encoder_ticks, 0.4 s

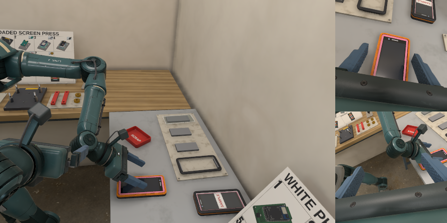R joints 57 33 -28 100 -69 89 -34, 434 -72 283, -15 86 -48, 99 13 -8, 110. L joints 86 23 -110 99 -150 82 109, 578 115 55, 76 24 -61, 30 -95 -1, 84. Torso joints 401. Camera 703 -432 625, -9 86 -51, 98 16 8
2699,2422,1727,3190,1265,3062,1660,110,3028,2311,795,3172,337,2977,3291,84,401

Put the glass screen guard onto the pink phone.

2700,2422,1727,3191,1266,3062,1661,110,3090,2485,776,3248,346,2910,3237,84,400
